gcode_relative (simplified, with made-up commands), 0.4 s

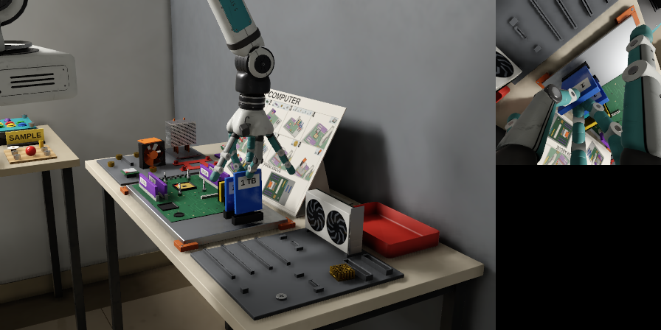R 561 -80 145, -7 1 -100, 16 99 0, 4, tips 0 -10 145, 99 -32 140, 5 8 147, -6 8 146, -100 -32 140. Base. Camera -217 -1112 555, 58 76 -29, 80 -60 0

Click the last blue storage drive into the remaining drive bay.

G91 G1 X0.3 Y-1.4 Z-0.2 A0.0 B0.0 C0.0 S34.8
